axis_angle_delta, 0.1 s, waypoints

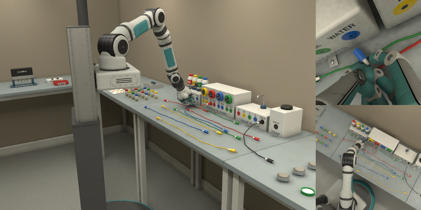R 602 389 15, 53 22 -82, -76 -31 -58, 20, tips 0 30 93, 15 -5 147, -4 -8 129, 7 -12 111, -16 -5 147. Base. Camera -124 -1477 578, 25 93 -27, 96 -27 -3

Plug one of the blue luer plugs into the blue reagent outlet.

position: 0.0 0.0 0.1; rotation: 0.45 -0.31 -0.84 0.3; gripper: 2.4; thumb: 0.0 -0.2 0.6; index: -0.4 0.1 0.0; middle: -0.5 -0.4 -0.7; ring: 0.3 -0.2 -0.7; little: 0.4 0.1 0.0
base: 0.0 0.0 0.0
